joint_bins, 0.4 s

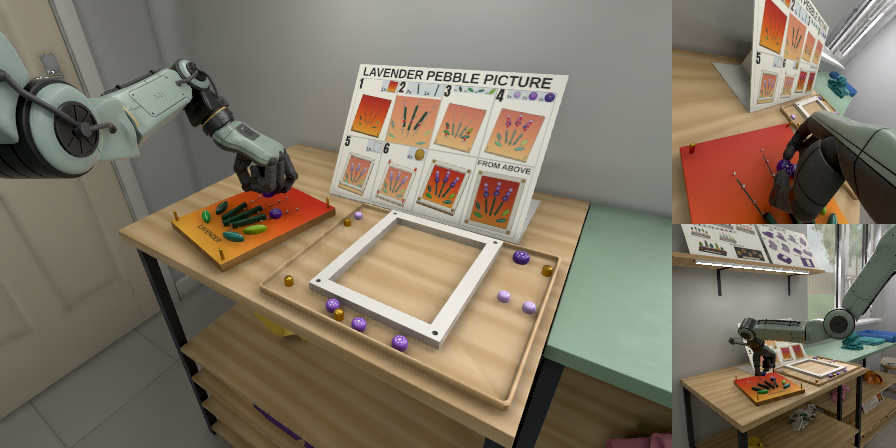R joints -17 27 66 -37 -96 94, 654 47 51, 0 0 -100, 18 -98 1, 10, tips 23 35 129, 24 75 131, 8 53 78, -13 51 70. Torso joints 716. Base. Camera 50 -395 416, 77 37 -52, 40 -91 -6

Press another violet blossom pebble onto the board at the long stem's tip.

127 130 122 129 129 133 14 127 128 128 127 129 129 128 128 129 128 127 129 128 128 128 128
